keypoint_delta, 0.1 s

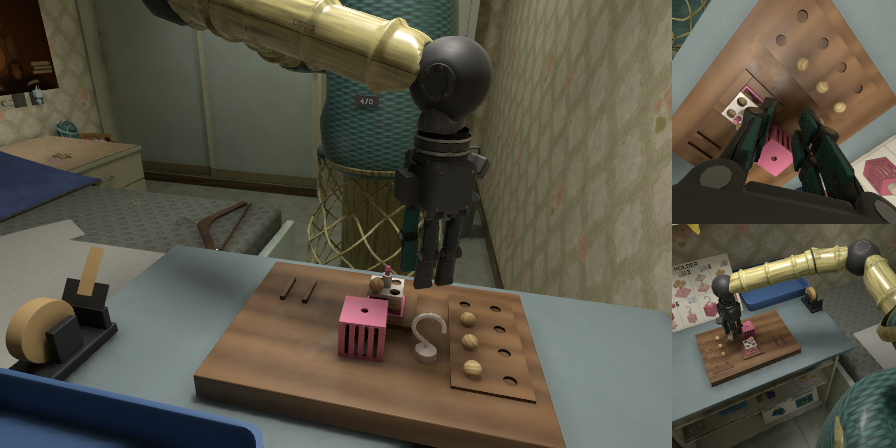R 125 271 475, 0 100 1, 28 1 -96, 32. Camera 417, 1 41 91, 100 -2 0

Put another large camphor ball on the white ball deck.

R525507469506501500491500497
